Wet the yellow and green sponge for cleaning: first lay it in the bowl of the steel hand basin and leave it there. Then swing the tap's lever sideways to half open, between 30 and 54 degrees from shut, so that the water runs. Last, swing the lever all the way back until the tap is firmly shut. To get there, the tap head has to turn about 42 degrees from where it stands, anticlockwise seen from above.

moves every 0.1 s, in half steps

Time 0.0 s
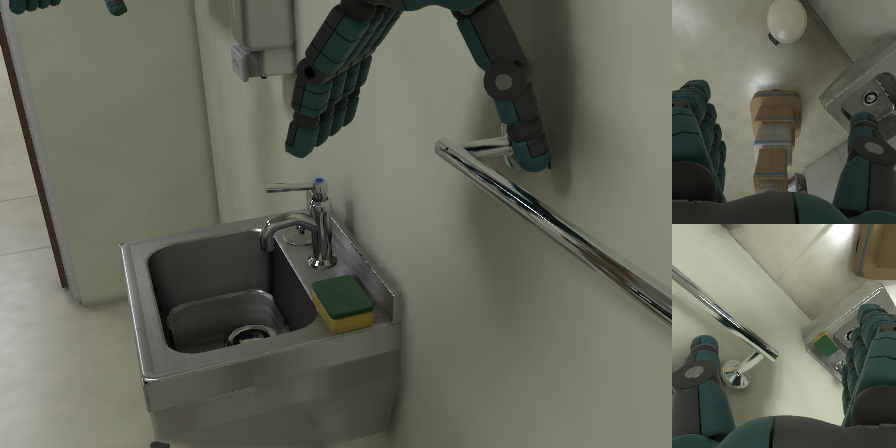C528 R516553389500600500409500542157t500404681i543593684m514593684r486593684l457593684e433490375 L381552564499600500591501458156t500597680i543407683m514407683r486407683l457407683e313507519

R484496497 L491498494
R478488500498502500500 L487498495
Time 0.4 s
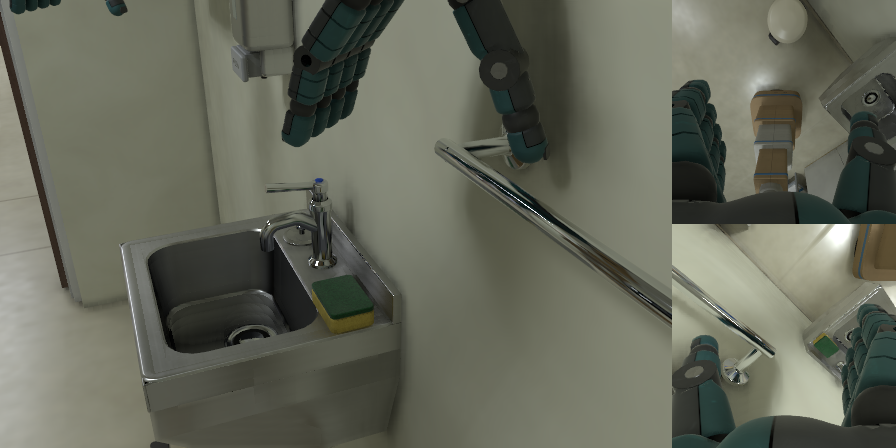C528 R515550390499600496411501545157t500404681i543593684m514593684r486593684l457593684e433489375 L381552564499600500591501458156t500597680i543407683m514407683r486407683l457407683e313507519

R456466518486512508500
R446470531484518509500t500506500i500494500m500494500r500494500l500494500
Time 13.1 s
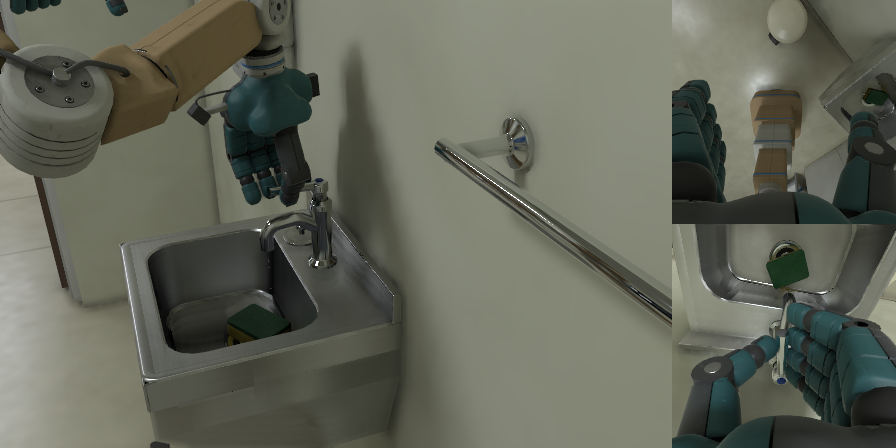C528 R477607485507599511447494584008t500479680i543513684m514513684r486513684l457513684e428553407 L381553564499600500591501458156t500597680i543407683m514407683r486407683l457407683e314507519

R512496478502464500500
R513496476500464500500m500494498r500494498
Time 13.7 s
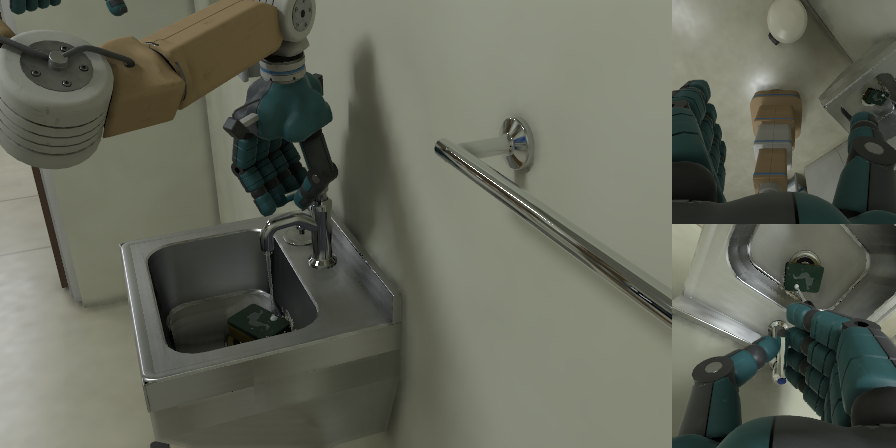C528 R481607480501599513417494555007t500480680i543513684m514513684r486513684l457513684e430549403 L381553564499600500591501458156t500597680i543407683m514407683r486407683l457407683e314507519

R515494486500476498500
R512494488500482498500
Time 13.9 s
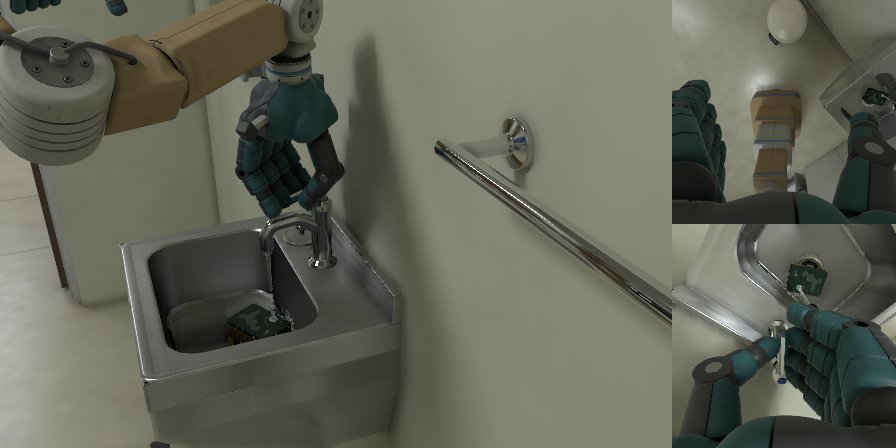C528 R483607479500599514412494547007t500481680i543513684m514513684r486513684l457513684e430548403 L381553564499600500591501458156t500597680i543407683m514407683r486407683l457407683e314507519

R508494491500488498500
hold
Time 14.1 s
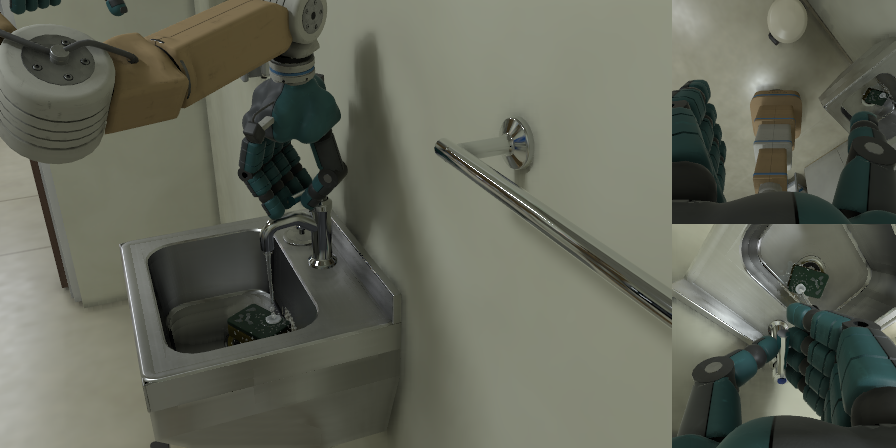C528 R483607479500599514410494543007t500481680i543513684m514513684r486513684l457513684e430548403 L381553564499600500591501458156t500597680i543407683m514407683r486407683l457407683e314507519

hold
hold
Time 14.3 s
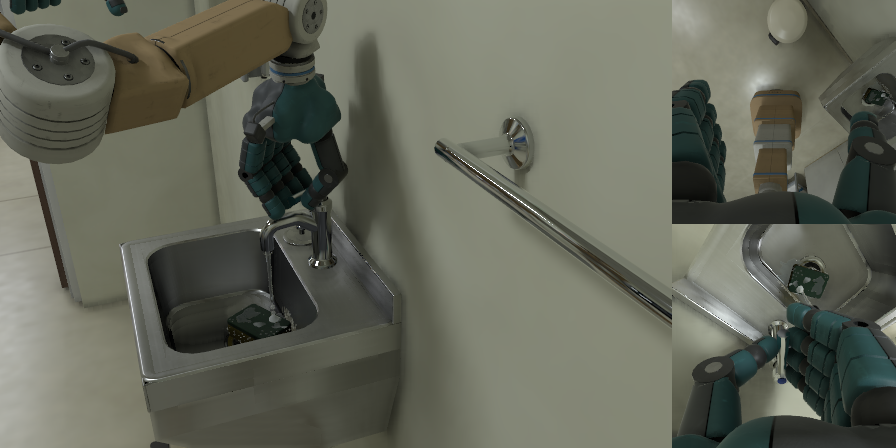C528 R483607479500599514410494543007t500481680i543513684m514513684r486513684l457513684e430548403 L381553564499600500591501458156t500597680i543407683m514407683r486407683l457407683e314507519

hold
hold
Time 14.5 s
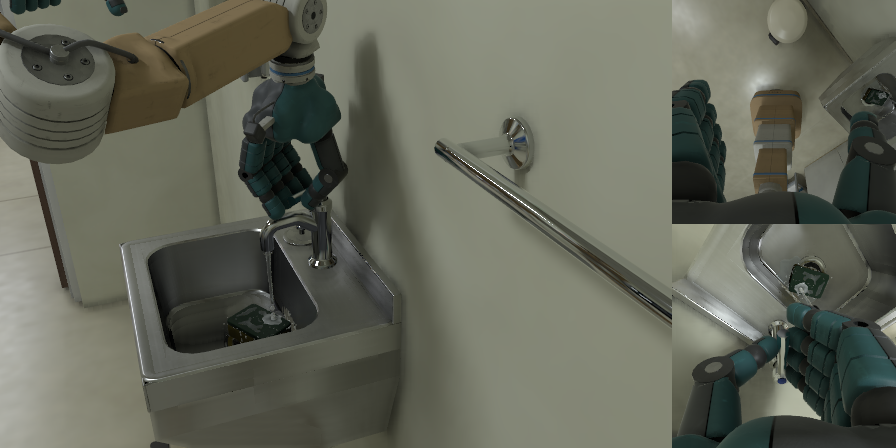C528 R483607479500599514410494543007t500481680i543513684m514513684r486513684l457513684e430548403 L381553564499600500591501458156t500597680i543407683m514407683r486407683l457407683e314507519

hold
hold
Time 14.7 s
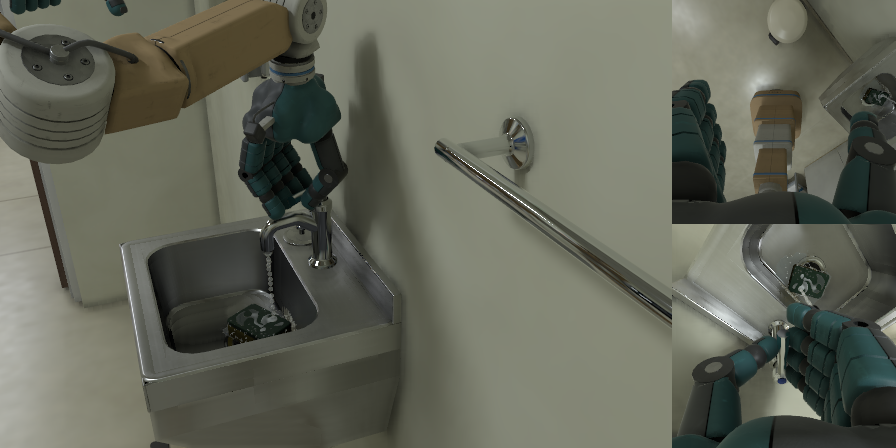C528 R483607479500599514410494543007t500481680i543513684m514513684r486513684l457513684e430548403 L381553564499600500591501458156t500597680i543407683m514407683r486407683l457407683e314507519

hold
hold
